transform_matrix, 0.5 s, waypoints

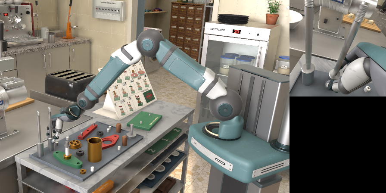R 566 -460 65, 41 11 -91, 27 -96 0, 13, tips 15 26 125, 15 64 126, 6 43 74. Base. Camera 809 715 670, -48 -82 -33, -87 49 6
matrix: 0.872 0.273 0.406 0.566 0.249 -0.962 0.114 -0.460 0.421 0.002 -0.907 0.065; gripper: 0.013; thumb: 0.015 0.026 0.125; index: 0.015 0.064 0.126; middle: 0.006 0.043 0.074
base: 0.000 0.000 0.000

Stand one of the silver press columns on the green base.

matrix: 0.872 0.273 0.406 0.567 0.249 -0.962 0.114 -0.460 0.422 0.002 -0.907 0.065; gripper: 0.000; thumb: 0.017 0.049 0.118; index: 0.019 0.044 0.119; middle: 0.006 0.043 0.070
